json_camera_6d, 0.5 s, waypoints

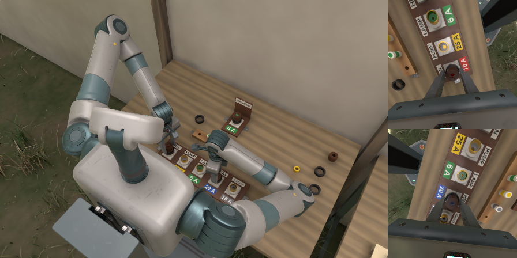R 96 194 1352, 5 57 82, 36 -77 52, 46. L -113 81 1442, 4 57 82, -71 59 -38, 46. Base. Camera 1292, -4 -57 -82
{"right": {"position": [0.096, 0.194, 1.352], "rotation": [-0.931, -0.273, 0.244, 0.363, -0.773, 0.520], "gripper": 0.046}, "left": {"position": [-0.113, 0.081, 1.442], "rotation": [0.701, 0.567, -0.433, -0.712, 0.593, -0.375], "gripper": 0.046}, "base": [0.000, 0.000, 0.000]}

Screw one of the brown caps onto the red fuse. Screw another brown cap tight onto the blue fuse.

{"right": {"position": [0.096, 0.194, 1.353], "rotation": [-0.999, 0.002, 0.053, 0.029, -0.820, 0.571], "gripper": 0.046}, "left": {"position": [-0.113, 0.082, 1.442], "rotation": [0.899, 0.335, -0.282, -0.436, 0.748, -0.500], "gripper": 0.046}, "base": [0.000, 0.000, 0.000]}
